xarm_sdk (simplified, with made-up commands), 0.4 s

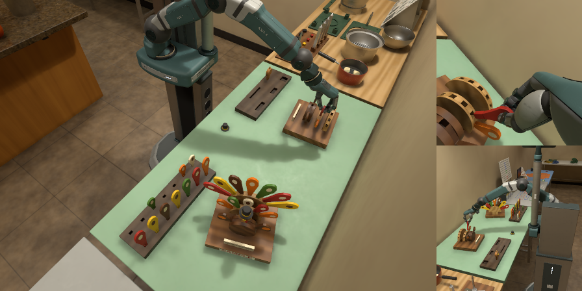R -46 743 177, -1 12 -99, -12 99 12, 2, tips 16 39 124, 21 56 127, 4 56 126. Base. Camera 823 788 920, -51 -32 -80, -54 84 1
arm.set_servo_cartesian([-45.9, 742.9, 177.3, 173.2, 0.1, -172.9])
arm.set_gripper_position(20)
arm.move_thumb(15.9, 38.8, 123.8)
arm.move_index(21.1, 56.4, 127.0)
arm.move_middle(3.9, 55.6, 125.6)
base.move(0.0, 0.0, 0.0)

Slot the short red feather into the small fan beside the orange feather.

arm.set_servo_cartesian([-49.5, 743.0, 174.1, 172.8, -0.1, -172.9])
arm.set_gripper_position(0)
arm.move_thumb(17.1, 56.8, 116.4)
arm.move_index(20.2, 44.4, 122.7)
arm.move_middle(4.6, 49.3, 122.6)
base.move(-0.1, 0.0, 0.0)
